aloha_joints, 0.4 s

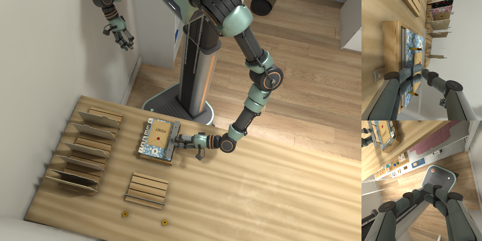R joints -30 10 131 42 -102 79, 227 -137 180, -11 53 -84, 38 -76 -52, 7, tips 0 -12 145, 12 12 147, -12 12 146. L joints -32 37 70 145 -57 45, 305 355 85, 68 -67 -32, 22 -23 95, 0, tips 0 8 144, 12 -6 146, -12 -6 146. Torso joints 887. Base. Camera 594 693 1245, -29 -32 -90, -81 59 5
[-0.558, 0.642, 1.228, 2.537, -1.001, 0.792, 0.00, 0.000, 0.008, 0.144, 0.012, -0.006, 0.146, -0.012, -0.006, 0.146, -0.523, 0.172, 2.290, 0.730, -1.773, 1.373, 0.06, 0.000, -0.012, 0.145, 0.012, 0.012, 0.147, -0.012, 0.012, 0.146, 0.887, 0.000, 0.000, 0.000]

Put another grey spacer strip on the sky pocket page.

[-0.521, 0.616, 1.170, 2.508, -1.030, 0.783, 0.00, 0.000, -0.013, 0.132, 0.012, 0.011, 0.137, -0.012, 0.010, 0.138, -0.523, 0.172, 2.290, 0.729, -1.774, 1.373, 0.06, 0.000, -0.013, 0.145, 0.012, 0.011, 0.147, -0.012, 0.011, 0.147, 0.887, 0.000, 0.000, 0.000]
